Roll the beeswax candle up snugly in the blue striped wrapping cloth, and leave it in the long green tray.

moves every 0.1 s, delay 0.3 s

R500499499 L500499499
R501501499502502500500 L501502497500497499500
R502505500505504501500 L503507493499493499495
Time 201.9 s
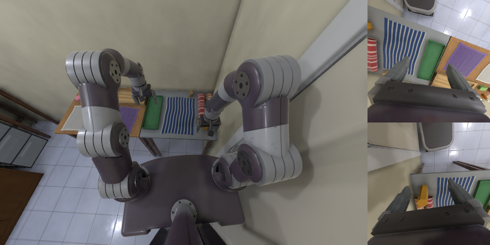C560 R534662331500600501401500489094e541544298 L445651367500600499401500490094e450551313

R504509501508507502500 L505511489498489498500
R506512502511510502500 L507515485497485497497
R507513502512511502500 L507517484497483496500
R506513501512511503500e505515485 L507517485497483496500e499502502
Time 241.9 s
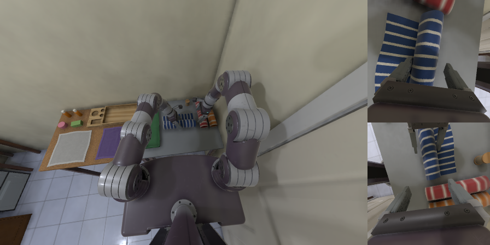C560 R527690373469595497489500599094e546579334 L494721370549586485510477403082e461614338

L500499503520499501500
L500499502521499502496
L499499502521500502500
L499500502520500502496
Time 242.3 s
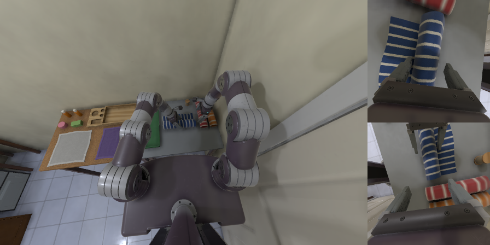C561 R527690373469595496489500599094e546579334 L494721371548588498510492401082e463608338

L499500502520500502500
L498500502519500502500
L498499501513500502500
hold
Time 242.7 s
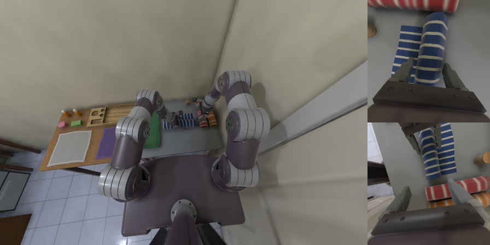C560 R527690373469595496489500599094e546579334 L494722372545586524511521403074e465606335

hold
L500500500500500500466
hold
L500499499
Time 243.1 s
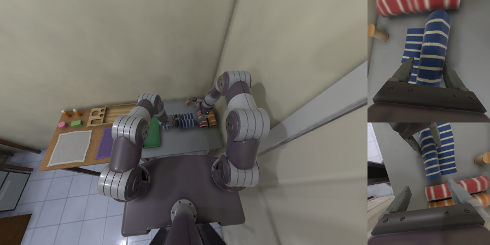C560 R527690373469595497489500599094e546579334 L493722373543583536510535407074e465606332

hold
L500499499499500499500
L500499500492500498500
L500498503484500498500
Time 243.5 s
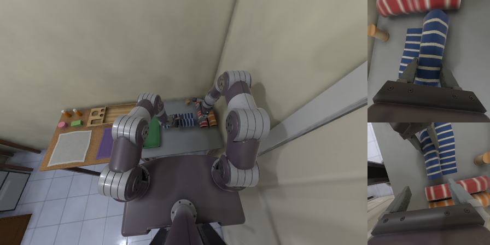C560 R527690373469595497489500599094e546579334 L493722373543583536510536407054e465607332

L500498504480500498500
L500499505480500498500
L499499504480500498500
L499500504480500499500
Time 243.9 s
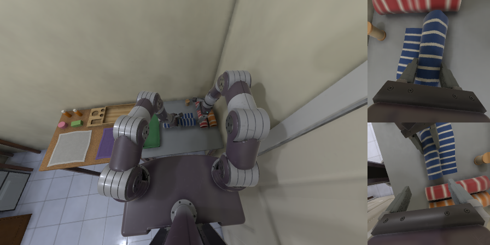C560 R527690373469595497489500599094e546579334 L493721375546587520511517402054e464606337

L499500504480500499500
L498500503482500499528
L498500501489500499500
hold
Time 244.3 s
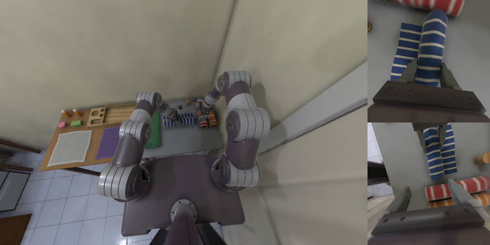C560 R527690373469595497489500599094e546579334 L493721377548588497511491401054e461615338

hold
L500498499502500500500
L500499502508500500500
L500499504516500501500
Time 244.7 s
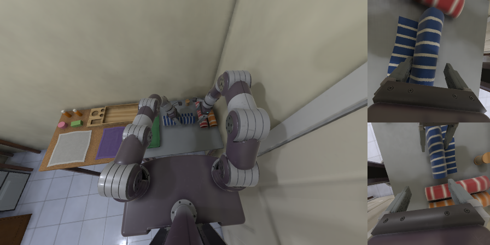C561 R527690373469595497489500599094e546579334 L493721377549586485510477403082e461621338

L500499503520499501500
L500499502520499502496
L499499501520500502500
L499499501521500502496
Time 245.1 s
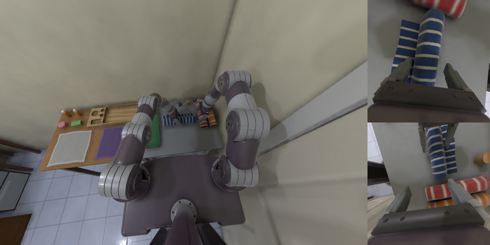C561 R527690373469595496489500599094e546579334 L493721379548588498510492401082e462613338

L499500501521500502500
L498500502519500502500
L498499501512500501500
L499499500505500501500
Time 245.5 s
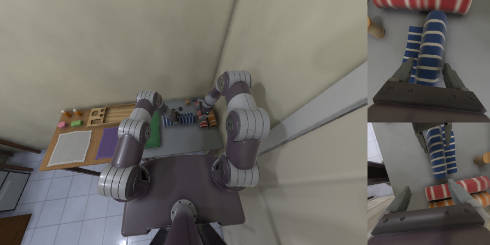C560 R527690373469595496489500599094e546579334 L493721380545586524511522403074e464608337

hold
L500499500500500500466
hold
hold
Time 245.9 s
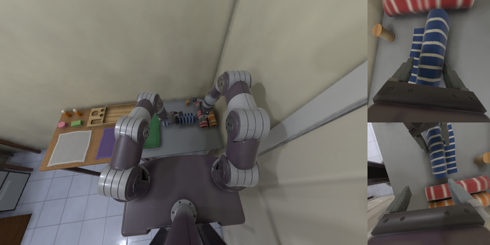C560 R527690373469595497489500599094e546579334 L492722380543583536510536407074e464608335

hold
hold
L500499496
L500498494
